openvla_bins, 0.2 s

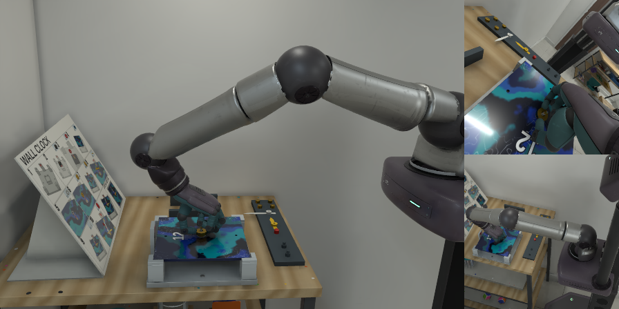R -69 185 966, -4 96 29, 98 -2 18, 11, tips 17 28 107, 18 64 108, 7 45 63, -10 43 56, -22 42 51. Base. Camera 1352, 4 -96 -28

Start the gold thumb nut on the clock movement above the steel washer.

127 129 128 128 128 128 0 128 124 130 127 133 130 128 128 128 128 128 128 128 128 128 128 128 128
